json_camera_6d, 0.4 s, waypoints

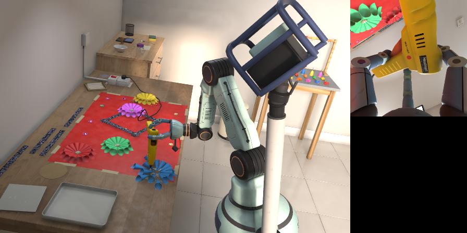R -112 59 1605, -100 -2 -8, 8 -53 -85, 64, tips 0 -48 146, 56 30 147, -9 2 143. Base. Camera 1722, 13 -88 -45
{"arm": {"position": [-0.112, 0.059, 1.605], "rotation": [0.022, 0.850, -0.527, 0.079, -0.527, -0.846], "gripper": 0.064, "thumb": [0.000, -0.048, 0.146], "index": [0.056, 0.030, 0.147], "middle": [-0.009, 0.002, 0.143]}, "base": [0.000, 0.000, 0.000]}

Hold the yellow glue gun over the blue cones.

{"arm": {"position": [-0.111, 0.058, 1.607], "rotation": [0.033, 0.850, -0.526, 0.078, -0.527, -0.846], "gripper": 0.049, "thumb": [0.000, -0.021, 0.139], "index": [0.026, 0.010, 0.145], "middle": [0.009, -0.010, 0.129]}, "base": [0.000, 0.000, 0.000]}
